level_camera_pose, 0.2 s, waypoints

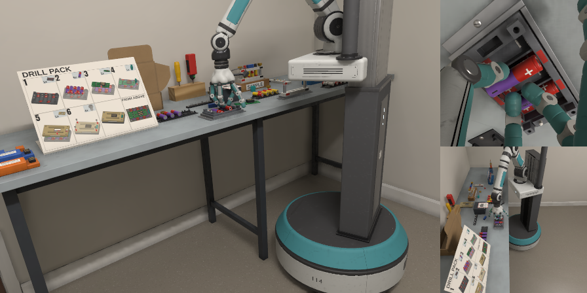R -7 320 1413, 0 100 -1, -80 0 -59, 20, tips 0 -21 147, 90 -29 145, 10 13 146, -10 13 146, -89 -29 145. Base. Camera 1183, -3 34 94, 100 8 0
R498580603500600499420500441020t500500500i500500500m500500500r500500500l500500500 B500500500

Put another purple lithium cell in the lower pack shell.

R500577604500600500420501440024t500500499i516495490m502503501r498503501l487496492
